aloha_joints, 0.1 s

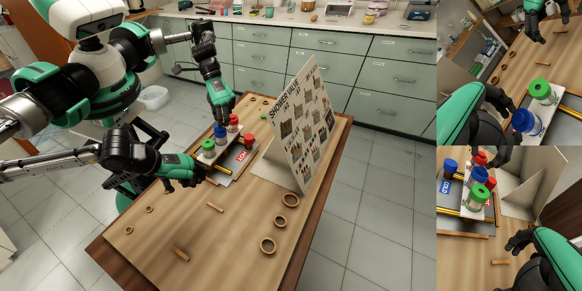R joints 124 79 -112 112 104 -54 -15, 499 -268 142, 0 0 -100, 72 70 0, 61, tips 15 9 125, 24 84 125, 6 85 125, -10 40 66, -22 39 60. L joints 103 36 -84 107 77 -63 30, 512 -18 172, 0 -1 -100, -71 71 -1, 28, tips 15 -25 124, 24 -68 125, 6 -68 125, -10 -40 59, -22 -41 52. Torso joints 200. Base. Camera 738 -545 604, -30 66 -69, 94 34 -8
[1.796, 0.622, -1.474, 1.859, 1.339, -1.094, 0.515, 0.29, 0.015, -0.025, 0.124, 0.024, -0.068, 0.125, 0.006, -0.068, 0.125, -0.010, -0.040, 0.059, -0.022, -0.041, 0.052, 2.166, 1.374, -1.959, 1.955, 1.811, -0.934, -0.260, 0.63, 0.015, 0.009, 0.125, 0.024, 0.084, 0.125, 0.006, 0.085, 0.125, -0.010, 0.040, 0.066, -0.022, 0.039, 0.060, 0.200, 0.000, 0.000, 0.000]

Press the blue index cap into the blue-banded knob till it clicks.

[1.788, 0.655, -1.473, 1.887, 1.337, -1.092, 0.510, 0.29, 0.015, -0.025, 0.124, 0.024, -0.068, 0.125, 0.006, -0.068, 0.125, -0.010, -0.041, 0.062, -0.021, -0.039, 0.058, 2.166, 1.374, -1.959, 1.954, 1.812, -0.934, -0.262, 0.63, 0.015, 0.009, 0.124, 0.024, 0.084, 0.125, 0.006, 0.085, 0.125, -0.010, 0.040, 0.066, -0.022, 0.039, 0.060, 0.200, 0.000, 0.000, 0.000]
